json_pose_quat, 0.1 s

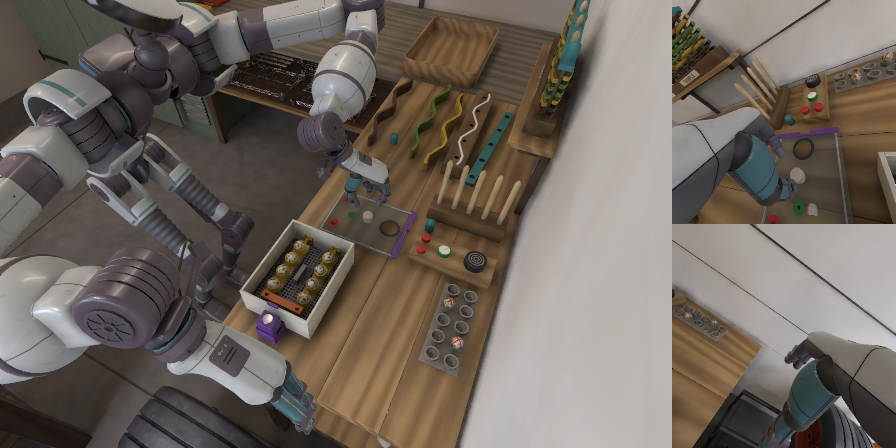R 750 -483 284, -1 0 -100, 100 0 -1, 119, tips 21 -14 152, 30 130 154, 6 130 155. L 680 83 95, 0 0 -100, -87 -50 0, 25, tips 21 -27 153, 22 -89 155, 9 -55 93. Base. Camera 930 -586 880, -29 56 -78, 90 44 -2
{"right": {"position": [0.750, -0.483, 0.284], "rotation": [0.001, -0.706, -0.708, 0.004], "gripper": 0.119, "thumb": [0.021, -0.014, 0.152], "index": [0.030, 0.130, 0.154], "middle": [0.006, 0.130, 0.155]}, "left": {"position": [0.680, 0.083, 0.095], "rotation": [0.001, -0.866, 0.501, 0.002], "gripper": 0.025, "thumb": [0.021, -0.027, 0.153], "index": [0.022, -0.089, 0.155], "middle": [0.009, -0.055, 0.093]}, "base": [0.000, 0.000, 0.000]}

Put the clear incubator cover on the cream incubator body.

{"right": {"position": [0.750, -0.484, 0.284]}, "left": {"position": [0.680, 0.087, 0.085], "rotation": [0.002, -0.866, 0.501, 0.002], "thumb": [0.021, -0.026, 0.153], "index": [0.022, -0.090, 0.155]}}
